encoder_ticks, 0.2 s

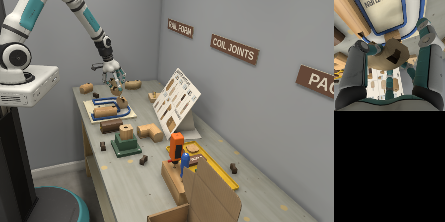R joints -49 26 118 -17 22 24, 425 383 966, 25 12 -96, 73 62 27, 50, tips 0 -36 146, 90 -29 145, 19 26 146, -18 26 146, -90 -30 145. Torso joints 744. Base. Camera 639 -1047 1520, 6 89 -45, 100 -3 7
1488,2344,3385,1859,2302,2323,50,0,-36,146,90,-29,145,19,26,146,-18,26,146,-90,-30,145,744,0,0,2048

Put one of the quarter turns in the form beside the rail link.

1422,2420,3287,1821,2384,2211,36,0,-8,132,89,-29,145,9,4,135,-7,4,133,-90,-30,145,744,0,0,2048
